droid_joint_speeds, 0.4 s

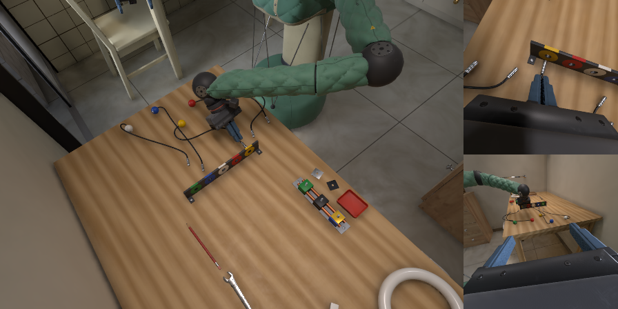R joints 34 68 -28 122 -53 36 -59, 681 -247 948, 35 92 -15, 93 -32 18, 110. L joints 95 54 -103 107 -114 110 141, 751 425 785, -1 62 -79, 100 2 0, 4. Torso joints 473. Camera 1080 892 1642, -27 -43 -86, -74 66 -10

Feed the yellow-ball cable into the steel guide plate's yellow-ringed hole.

[0.00, 0.00, 0.00, 0.00, 0.00, 0.00, 0.00, 0.00, 0.14, 0.05, -0.14, -0.01, 0.08, -0.17, -0.09, 1.00, 0.002]
